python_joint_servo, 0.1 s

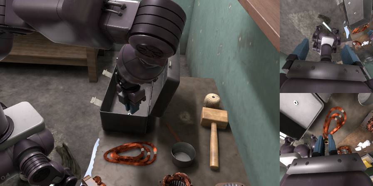R joints 88 94 -112 130 -130 45 71, 456 -382 217, 10 -2 -100, 4 -100 2, 14. L joints 113 60 -57 129 -70 100 -82, 488 80 580, 0 0 -100, 0 -100 0, 94. Torso joints 140. Camera -26 -896 857, 55 55 -63, 73 -69 4
right.servo_j([1.531, 1.641, -1.950, 2.264, -2.260, 0.779, 1.231])
right.gripper.move(0.014)
left.servo_j([1.971, 1.039, -0.986, 2.258, -1.225, 1.740, -1.426])
left.gripper.move(0.094)
torso.move(0.140)

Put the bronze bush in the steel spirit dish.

right.servo_j([1.475, 1.731, -1.942, 2.224, -2.239, 0.704, 1.273])
right.gripper.move(0.000)
left.servo_j([1.970, 1.038, -0.987, 2.257, -1.226, 1.740, -1.428])
